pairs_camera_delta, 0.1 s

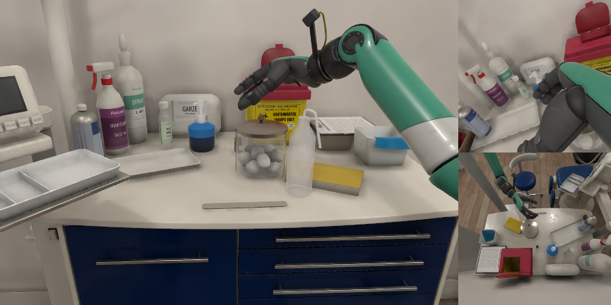R 35 -126 766, -83 53 20, -1 -37 93, 88, tips 21 4 153, 30 112 155, 5 112 154. Camera 388, -1 -93 -37

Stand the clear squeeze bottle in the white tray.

position x=+52 y=-1 z=-12 rotation rx=-0.1 ry=+2.0 rz=+3.9 grip=+1 thumb thumb_x=+0 thumb_y=+0 thumb_z=+0 index index_x=+0 index_y=+0 index_z=+0 middle middle_x=+0 middle_y=+0 middle_z=+0
